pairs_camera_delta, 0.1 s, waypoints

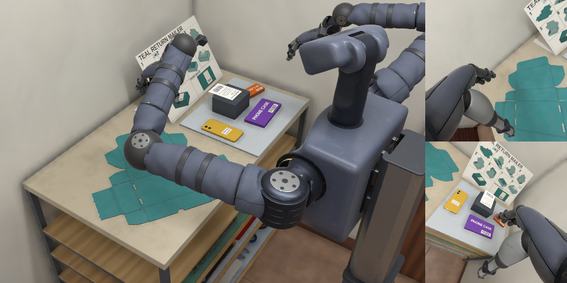R 314 -272 1633, 0 78 63, -79 -39 48, 96, tips 15 -12 123, 21 106 124, 4 106 125, -13 107 122, -28 104 102. L -151 -144 1426, 0 77 64, 78 40 -48, 96, tips 15 12 123, 21 -106 124, 4 -106 125, -13 -107 122, -28 -104 102. Base. Camera 1980, 0 -77 -64

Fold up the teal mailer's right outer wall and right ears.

R: position x=-3 y=+5 z=+3 rotation rx=+0.3 ry=+0.1 rz=+0.4 | L: position x=+0 y=+0 z=+0 | base forward=+0 left=+0 turn_left=+0.1
